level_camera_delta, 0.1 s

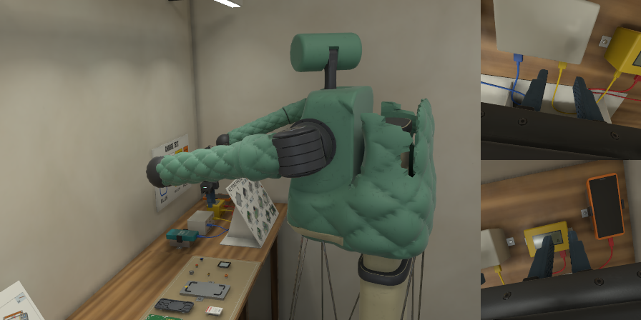R -155 588 2106, -30 93 22, 27 -14 95, 21. L -161 660 1908, 8 99 8, 27 -10 96, 37. Base. Camera 791, -1 23 97, 100 3 0

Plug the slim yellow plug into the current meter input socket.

R500500500 L473466491516498505505 B500500500
